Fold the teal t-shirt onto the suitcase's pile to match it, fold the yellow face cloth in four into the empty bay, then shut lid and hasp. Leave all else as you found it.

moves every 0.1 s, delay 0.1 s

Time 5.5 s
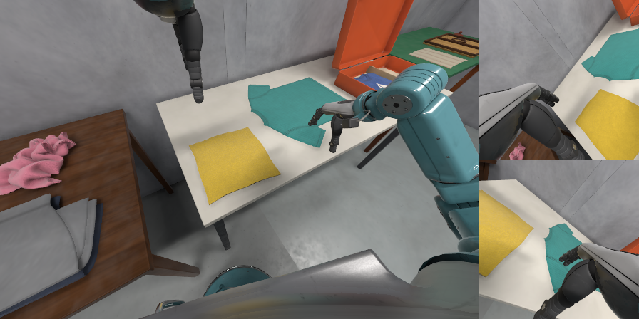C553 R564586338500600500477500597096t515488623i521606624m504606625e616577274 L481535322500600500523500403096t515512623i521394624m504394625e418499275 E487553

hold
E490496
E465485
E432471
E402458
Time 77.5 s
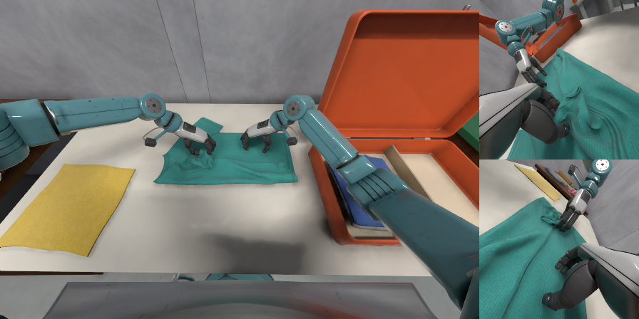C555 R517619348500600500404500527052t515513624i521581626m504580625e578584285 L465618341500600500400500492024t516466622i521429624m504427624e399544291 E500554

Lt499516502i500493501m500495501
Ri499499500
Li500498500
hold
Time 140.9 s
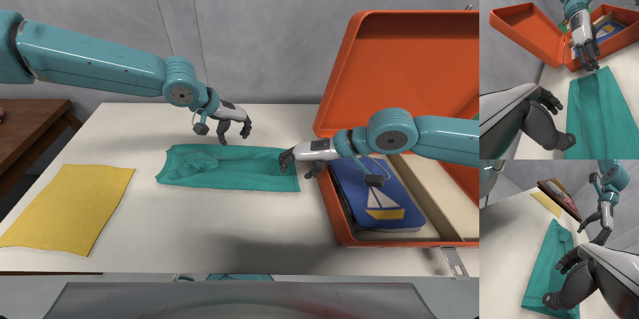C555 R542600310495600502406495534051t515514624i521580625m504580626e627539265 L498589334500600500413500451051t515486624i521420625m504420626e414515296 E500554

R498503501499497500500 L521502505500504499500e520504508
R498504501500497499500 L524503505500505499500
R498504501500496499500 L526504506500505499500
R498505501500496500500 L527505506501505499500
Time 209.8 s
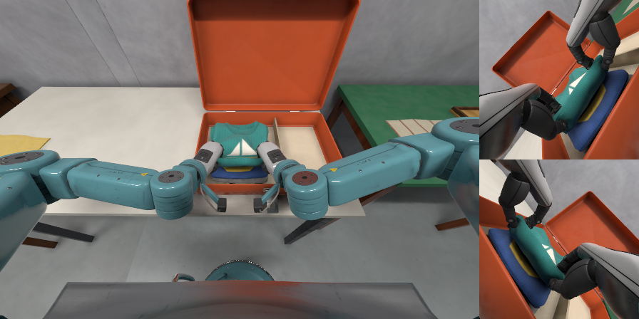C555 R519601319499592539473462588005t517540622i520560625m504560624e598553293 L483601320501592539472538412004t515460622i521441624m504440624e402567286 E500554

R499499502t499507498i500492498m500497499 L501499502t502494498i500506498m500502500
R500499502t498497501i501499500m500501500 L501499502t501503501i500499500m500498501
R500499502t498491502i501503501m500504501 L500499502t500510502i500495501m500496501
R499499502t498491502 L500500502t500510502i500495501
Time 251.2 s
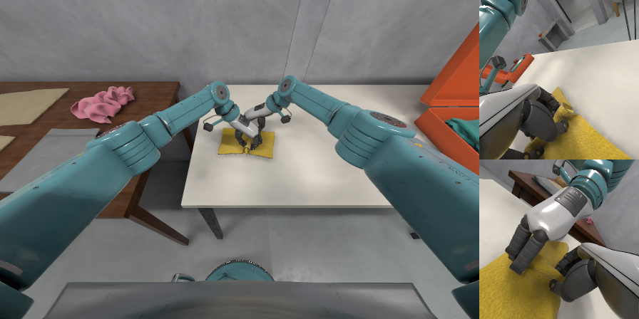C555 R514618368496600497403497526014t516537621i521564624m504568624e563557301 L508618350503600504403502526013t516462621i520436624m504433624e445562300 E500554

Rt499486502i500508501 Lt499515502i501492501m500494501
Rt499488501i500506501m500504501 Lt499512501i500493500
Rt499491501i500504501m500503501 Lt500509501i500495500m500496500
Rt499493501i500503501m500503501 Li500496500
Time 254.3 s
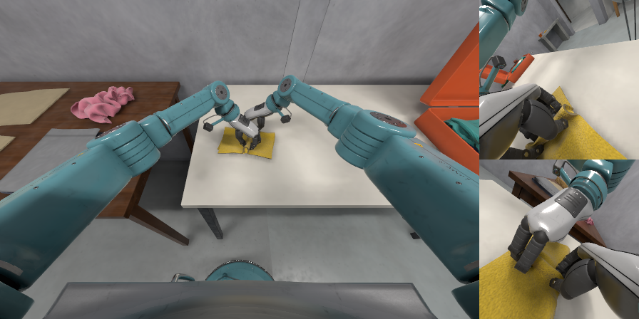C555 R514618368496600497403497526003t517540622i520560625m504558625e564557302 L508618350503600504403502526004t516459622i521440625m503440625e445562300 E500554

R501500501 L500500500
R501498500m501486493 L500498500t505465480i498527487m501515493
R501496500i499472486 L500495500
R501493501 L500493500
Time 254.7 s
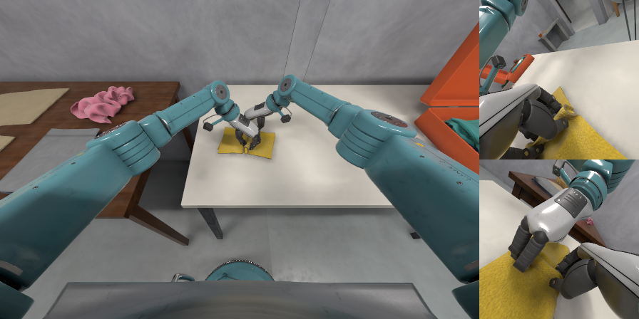C555 R514617368496600497403497526003t517540622i520560625m504558625e565556301 L508617350503600504403502526004t516460622i521441625m505441625e445562300 E500554

R501491501 L500491500
R500490500t503536479 L500489500
R500489500e505491502 L500488500
R500488500 L500488499
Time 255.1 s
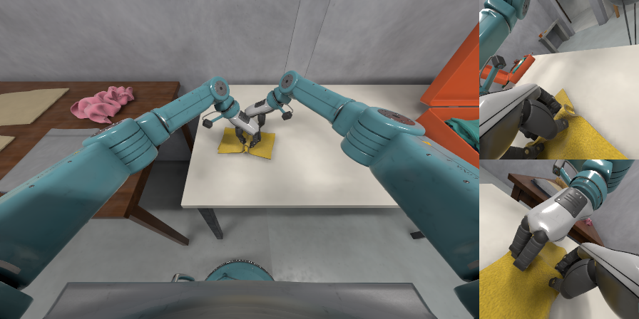C555 R514614368496600497403497526003t518540622i522559625m505558625e566555302 L508614350503600504403502526004t516460622i521441625m505441625e444561300 E500554

R500488500 L500488499
R501488500 L500488499
R500487499 L500487499
R500486499 L500486499
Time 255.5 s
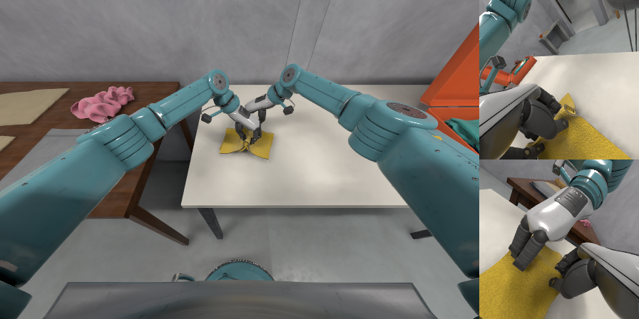C555 R514609368496600497403497526003t518540622i522559625m505558625e569552302 L508609350503600504403502526004t516460622i521441625m505441625e442559301 E500554

R500485499 L500485499
R500485499 L500485499e495491503
R500486499 L500486498
R500486499 L500486498
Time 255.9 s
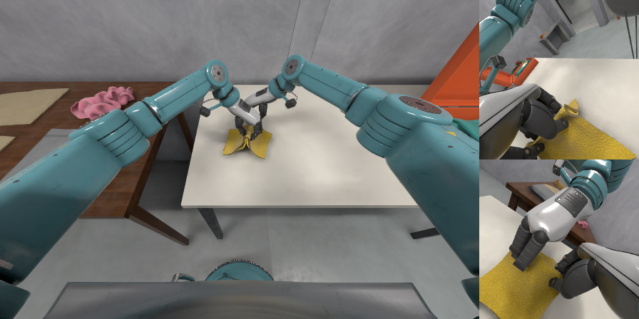C555 R514602367496600497403497526003t518540622i522559625m505558625e571549302 L508603349503600504403502526004t516460622i521441625m505441625e440556302 E500554

R500485499 L500485498
R500485498 L500485498
R500486498 L500486498
R500486498500499500500 L500486497500499500500
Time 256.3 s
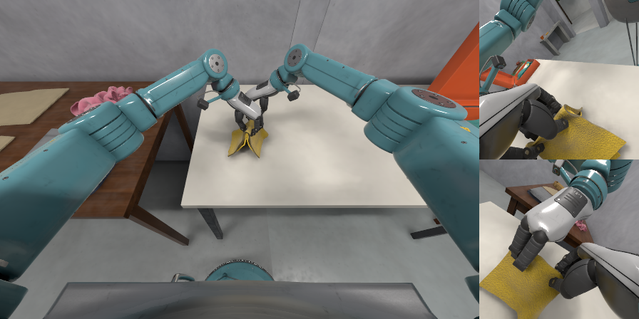C555 R514596367496600497403497526003t518540622i522559625m505558625e573546303 L508596349503600504403502526004t516460622i521441625m505441625e439553303 E500554

R500487497 L500486496
R500487496500499500500 L501487496500499500500
R500488496500499500500 L501488496500499500500
R500488496500498500500 L500488495
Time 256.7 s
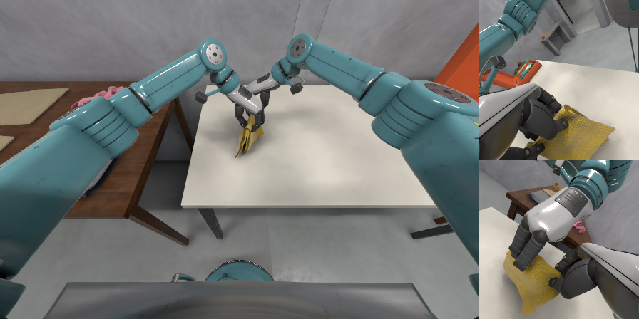C555 R514590365496600497403497525003t518540622i522559625m505558625e576543302 L509590347503600504403502524004t516460622i521441625m505441625e437551303 E500554

R500489496 L500489495500498500500
R500490496499499500500e502491500 L500490496
R500491497499499500500 L501490496
R500492497500498500500 L501491496499499500500
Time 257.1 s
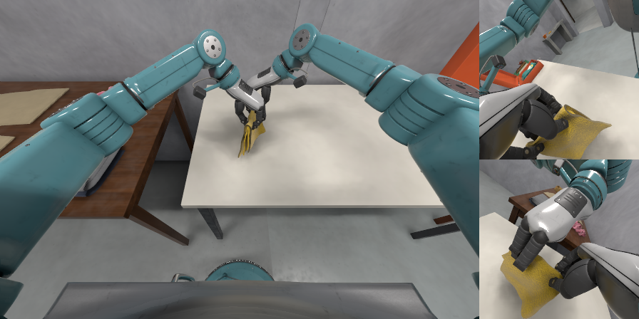C555 R514586364496600496403497523003t518540622i522559625m505558625e577541302 L509586345503600504403502522004t516460622i521441625m505441625e435550303 E500554

R500493497 L500493496
R500494497 L500494497500499500500
R499495498 L500495498
hold
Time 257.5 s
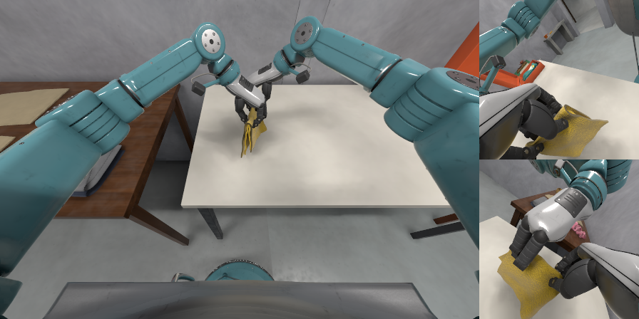C555 R514583362496600496402497521003t518540622i522559625m505558625e578539302 L509583344503600504402502521004t516460622i521441625m505441625e434549303 E500554

hold
hold
hold
hold
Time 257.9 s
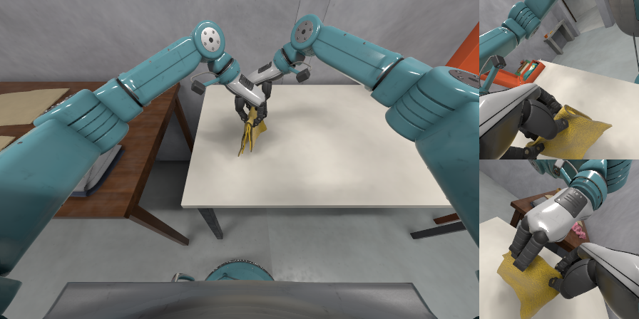C555 R514582362496600496402497521003t518540622i522559625m505558625e578539302 L509582344503600504402502521004t516460622i521441625m505441625e434548303 E500554

hold
hold
hold
hold
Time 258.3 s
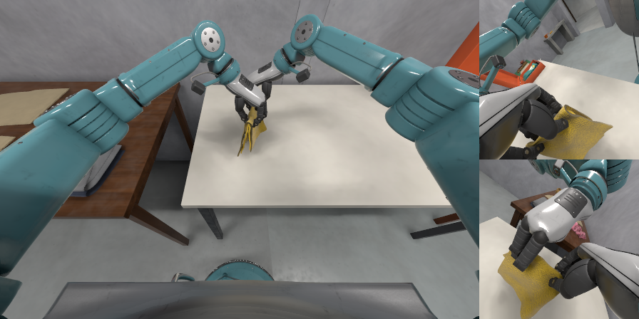C555 R514582362496600496402497521003t518540622i522559625m505558625e578539302 L509582344503600504402502521004t516460622i521441625m505441625e434549303 E500554

hold
hold
hold
hold
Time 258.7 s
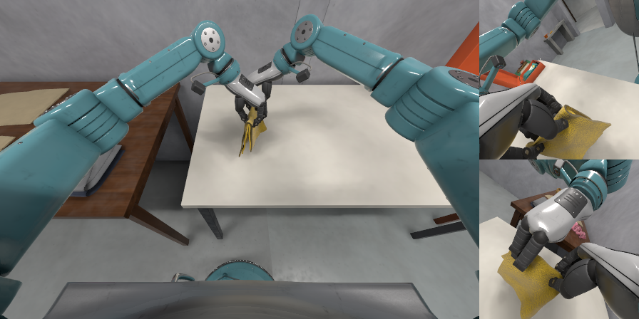C555 R514582362496600496402497521003t518540622i522559625m505558625e578539302 L509582344503600504402502521004t516460622i521441625m505441625e434549303 E500554

hold
hold
hold
hold
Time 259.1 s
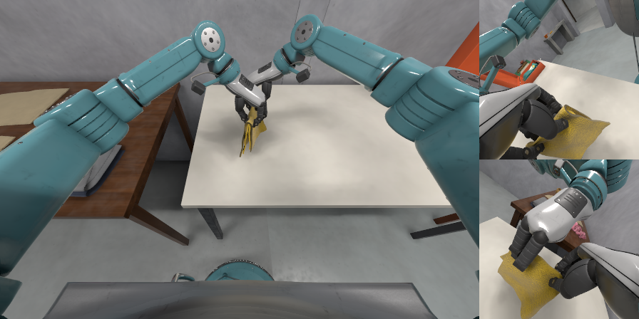C555 R514582362496600496402497521003t518540622i522559625m505558625e578539302 L509582344503600504402502521004t516460622i521441625m505441625e434549303 E500554

hold
hold
hold
hold
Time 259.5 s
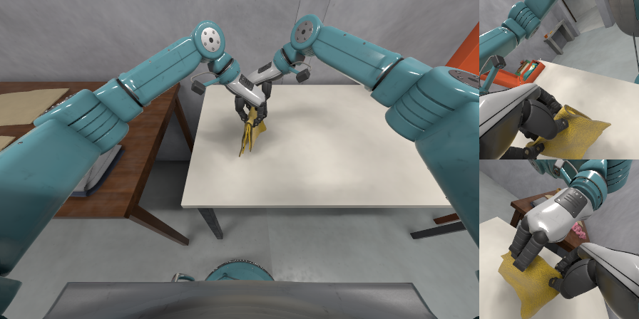C555 R514582362496600496402497521003t518540622i522559625m505558625e578539302 L509582344503600504402502521004t516460622i521441625m505441625e434549303 E500554

hold
hold
hold
R502498499500499500500 L502498498500499500500
R503496498500498500500 L504496497500498500500
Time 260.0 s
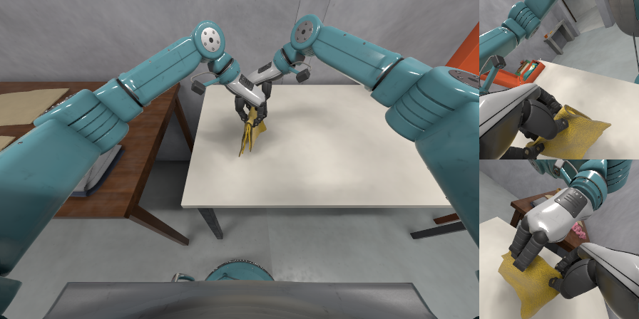C555 R514582362496600496402497521003t518540622i522559625m505558625e578539302 L509582344503600504402502521004t516460622i521441625m505441625e434549303 E500554

R504494497500498500500 L505494497500498500500
R505494497500498500500 L506493496500498500500
R506493496500498500500 L507493495500498500500
R506493496500498500500 L508492495500497500500
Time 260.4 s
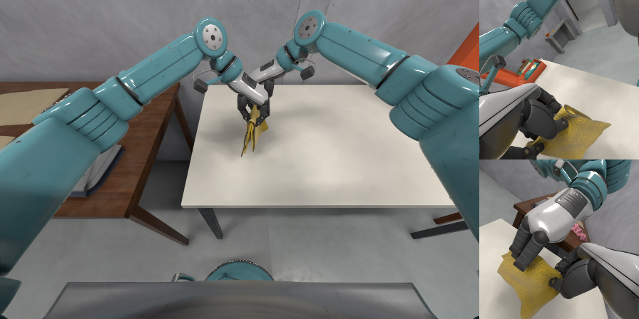C555 R515580361496600496402497518003t518540622i522559625m505558625e580538302 L511580342502600504402502518004t516460622i521441625m505441625e434548303 E500554

R507492495500497500500 L509491494500497500500
R507491495500497500500 L509490494500497500500e501492501
R507490495500497500500 L509490494500497500500
R507489494500496500500 L510490494500497500500
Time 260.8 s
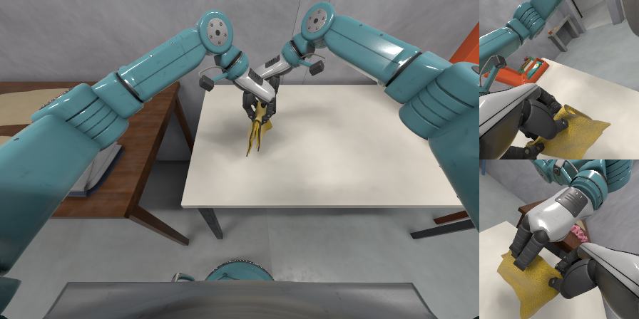C555 R519576359496600496401497514003t519540622i522559625m505557625e583537301 L515576340502600504401502514004t516460622i521441625m505441625e435545304 E500554

R508490494500496499500 L510490494500497500500
R508490495500497499500 L510489494500497500500
R508490495499497500500 L510490493500497500500
R508490494499497500500 L510490494500497500500
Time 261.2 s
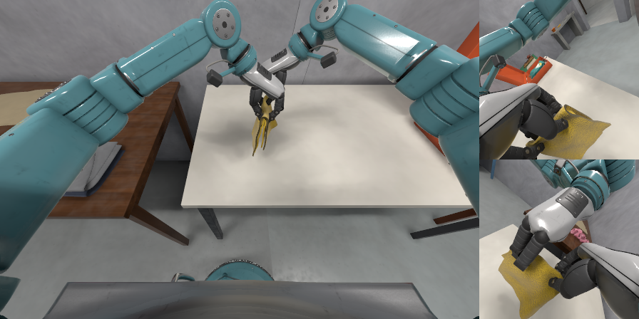C555 R521572356497600497401497510003t519540622i522559625m505557625e585535300 L519572338502600504400501510004t515460622i521441625m505441625e436543304 E500554

R507490494500497500500 L509490494500497500500
R507490495500497500500 L509490494500497499500
R507491495500497500500 L509491494500497499500
R506492496500497500500 L508492495500497500500
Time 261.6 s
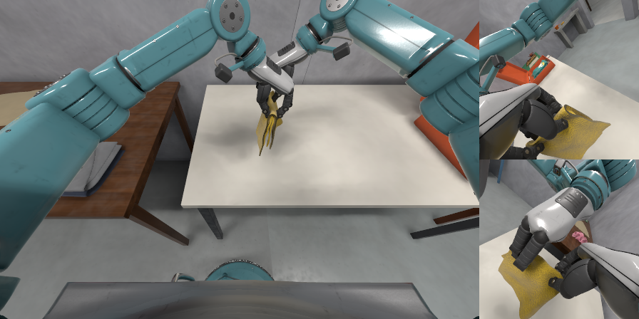C555 R525568354497600496400497505003t519540622i522559625m505557625e587534299 L523568335502600504400502505004t515460622i521441625m505441625e438541304 E500554

R506493496500497500500 L508492495500497500500
R505494496 L507493496500498500500
R504495497500498500500 L505494497500498500500
R503495498 L504496497
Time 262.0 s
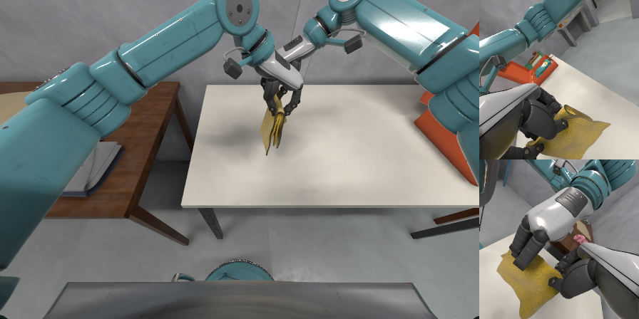C555 R527565352497600496400497502003t519540622i522559625m505557625e589533299 L526565333502600504400502501004t515460622i521441625m505441625e440539304 E500554

L503497498
hold
R500500500
hold
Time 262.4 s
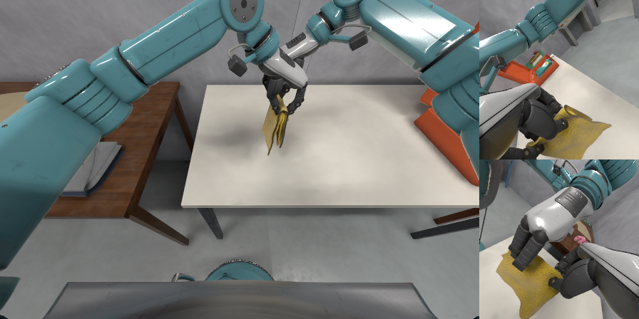C555 R528563352497600496400497500003t519540622i522559625m505557625e590532298 L527564332502600504400502500004t515460622i521441625m505441625e441538304 E500554

hold
hold
hold
B500498500
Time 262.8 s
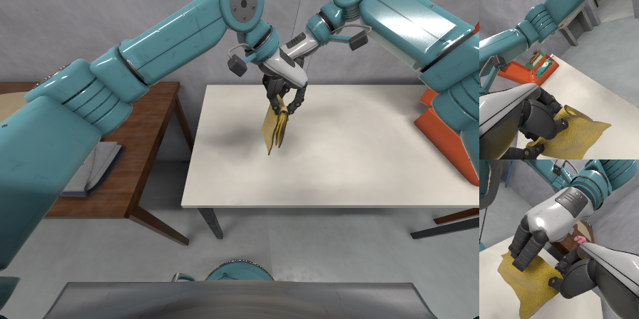C555 R528563352497600496400497500003t519540622i522559625m505557625e590532298 L527563332502600504400502500004t515460622i521441625m505441625e441538304 E500554

B500494500
B500489500
B500485500
B500482500
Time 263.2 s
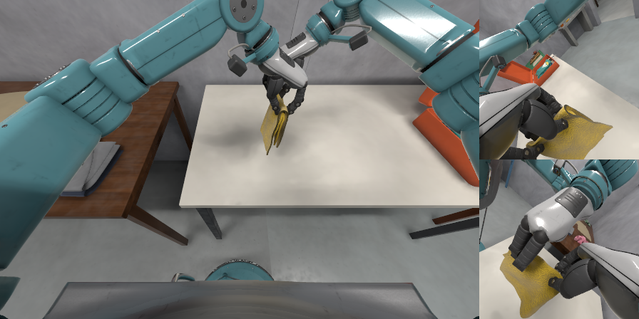C555 R528563352497600496400497500003t519540622i522559625m505557625e590532298 L527563332502600504400502500004t515460622i521441625m505441625e441538304 E500554

B501478500
L500500500 B501474500
B501469500
B500466500
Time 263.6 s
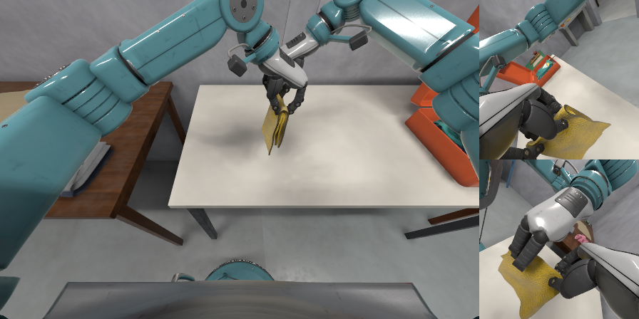C555 R528563352497600496400497500003t519540622i522559625m505557625e590532298 L527564332502600504400502500004t515460622i521441625m505441625e441538304 E500554

B500462500
B501459501
B501455501
B501452500
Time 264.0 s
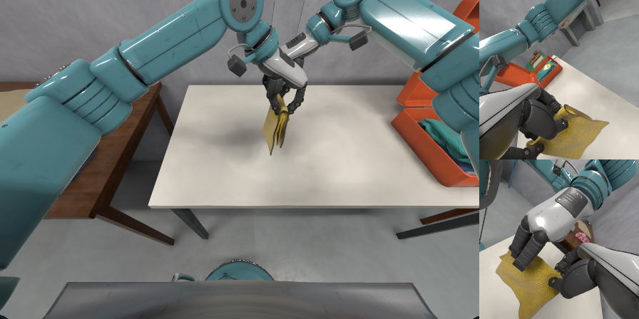C555 R528563352497600496400497500003t519540622i522559625m505557625e590532299 L527564333502600504400502500004t515460622i521441625m505441625e441538305 E500554

B501449500
B501446500
B501443500
B501441500
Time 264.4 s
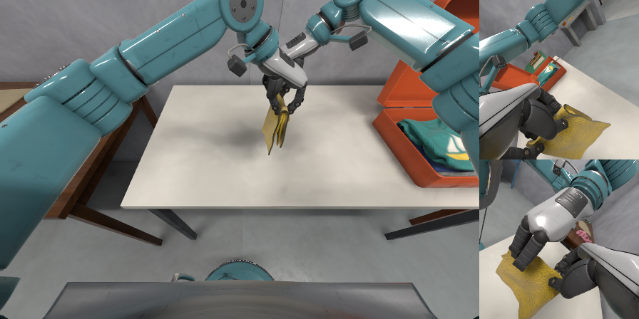C555 R528563352497600496400497500003t519540622i522559625m505557625e590532298 L527564332502600504400502500004t515460622i521441625m505441625e441538304 E500554

B501438500
B501436501
B501434501
B501432500
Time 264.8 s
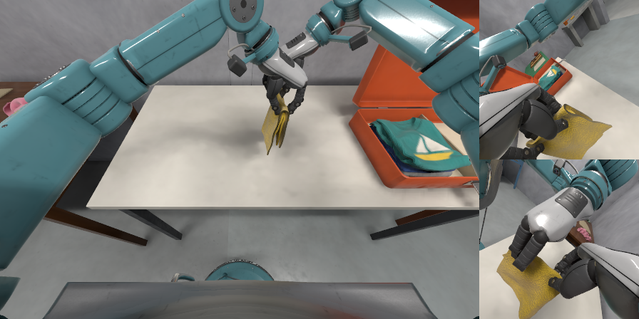C555 R528563352497600496400497500003t519540622i522559625m505557625e590532298 L527564332502600504400502500004t515460622i521441625m505441625e441538304 E500554

B501430500
B502429500
B502428500
B501427501
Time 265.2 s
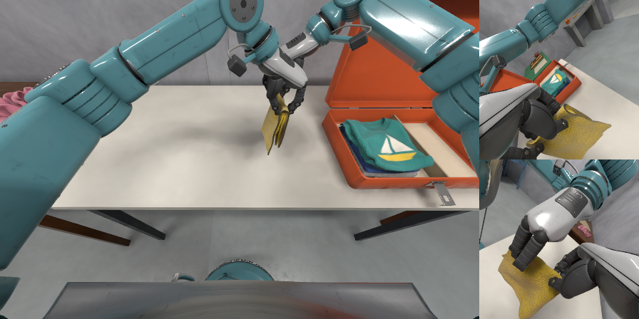C555 R528563352497600496400497500003t519540622i522559625m505557625e590532298 L527564332502600504400502500004t515460622i521441625m505441625e441538305 E500554

B501426501
B501425500
B501425500
B502426500
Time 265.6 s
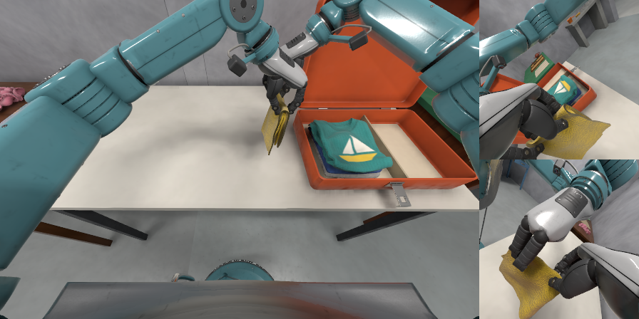C555 R528563352497600496400497500003t519540623i522559625m505557625e590532298 L527564332502600504400502500004t515460622i521441625m505441625e441538305 E500554

B502426501
B501426501
B501426500
B501428500
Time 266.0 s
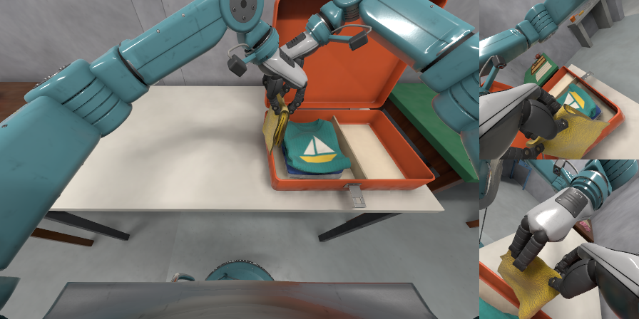C555 R528564352497600496400497500003t519540623i522559625m505557625e590532298 L527564332502600504400502500004t515460622i521441625m505441625e441538304 E500554

B501429500
B501430500
B502432501
B502434501
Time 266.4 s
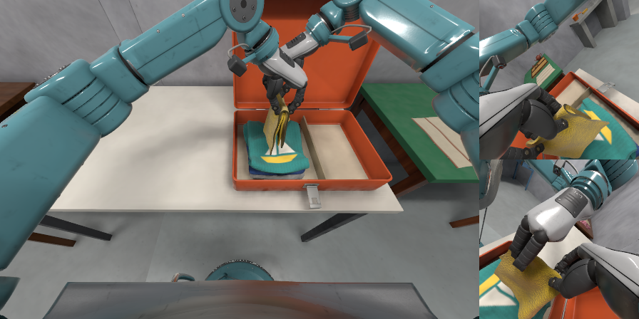C555 R528563352497600496400497500003t519540623i522559625m505557625e590532298 L527564332502600504400502500004t515460622i521441625m505441625e441538304 E500554

B501435500
R500500500 B501437500
B501440500
B501443500
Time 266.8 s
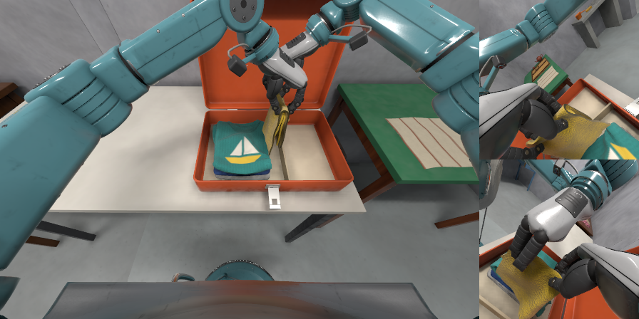C555 R528563352497600496400497500003t519540623i522559625m505557625e590532298 L527564332502600504400502500004t515460622i521441625m505441625e441538305 E500554

B501446500
B501449501
B501451501
B501454500
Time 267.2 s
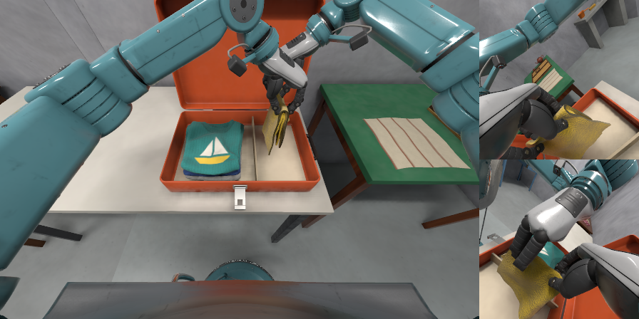C555 R528563352497600496400497500003t519540622i522559625m505557625e590532298 L527564332502600504400502500004t515460622i521441625m505441625e441538304 E500554

B500458500
B500462500
B501466500
B501469500
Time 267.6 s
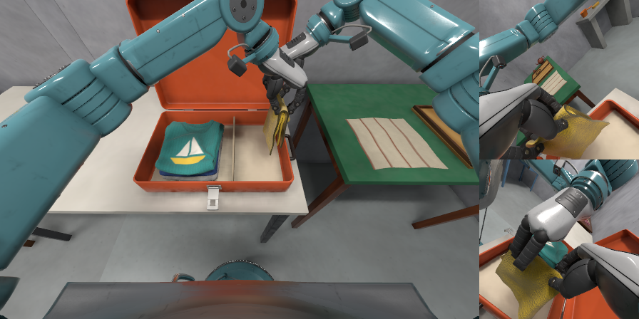C555 R528563352497600496400497500003t519540622i522559625m505557625e590532298 L527564332502600504400502500004t515460622i521441625m505441625e441538305 E500554

B500473500
B500477500
B500481500
B501485500
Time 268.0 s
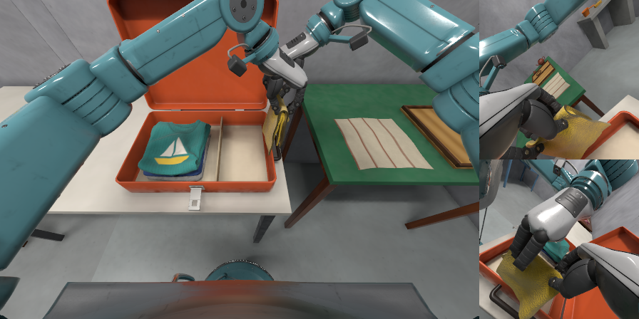C555 R528563352497600496400497500003t519540622i522559625m505557625e590532298 L527564332502600504400502500004t515460622i521441625m505441625e441538305 E500554

B501489500
B500494500
hold
hold
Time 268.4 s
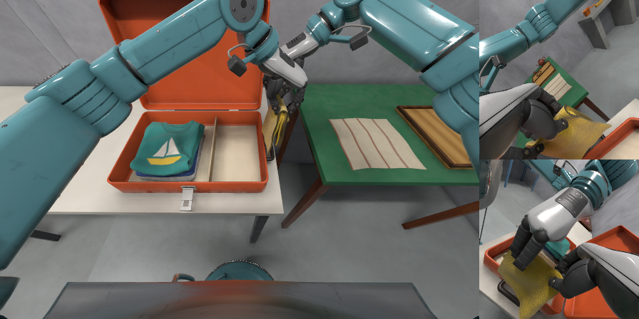C555 R528564352497600496400497500003t519540622i522559625m505557625e590532298 L527564332502600504400502500004t515460622i521441625m505441625e441538304 E500554

hold
hold
hold
hold
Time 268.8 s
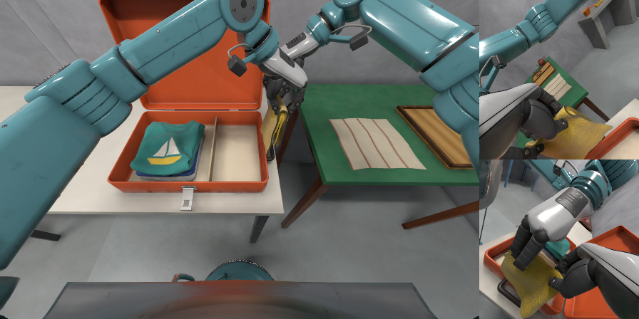C555 R528564352497600496400497500003t519540622i522559625m505557625e590532298 L527564332502600504400502500004t515460622i521441625m505441625e441538304 E500554

hold
hold
hold
hold
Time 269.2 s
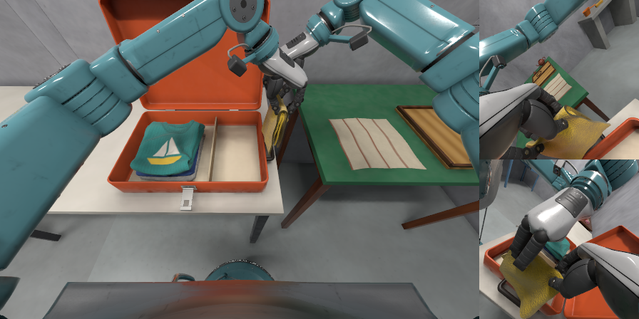C555 R528563352497600496400497500003t519540622i522559625m505557625e590532298 L527564332502600504400502500004t515460622i521441625m505441625e441538304 E500554

hold
hold
hold
hold
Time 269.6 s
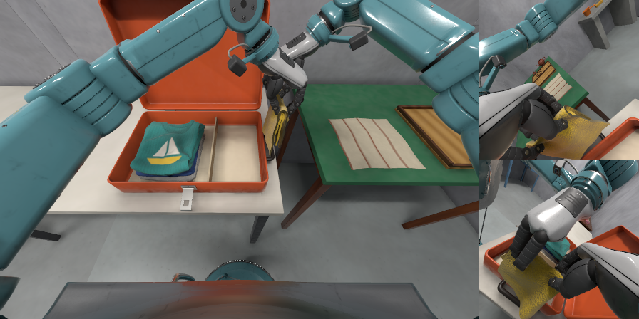C555 R528563352497600496400497500003t519540622i522559625m505557625e590532298 L527564332502600504400502500004t515460622i521441625m505441625e441538304 E500554

hold
hold
hold
hold
